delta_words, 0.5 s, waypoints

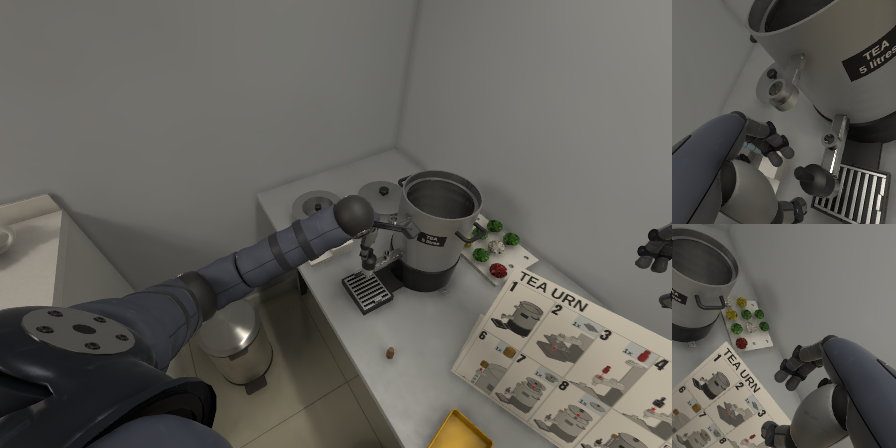R 398 311 210, 0 100 0, 33 0 94, 41, tips 15 19 124, 23 75 126, 6 75 126, -10 40 66, -22 39 60. L 74 558 472, 0 100 0, -28 0 -96, 40, tips 15 -19 125, 24 -74 125, 6 -74 125, -10 -40 66, -21 -39 60. Base. Camera 762, 0 71 70, 100 0 0

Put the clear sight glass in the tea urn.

R left 1t500500500r500500500l500500500 L left 42 up 30 away 98 cw 18 close 1t501500500i500501500m500500500r500500500l500500500 B500500500
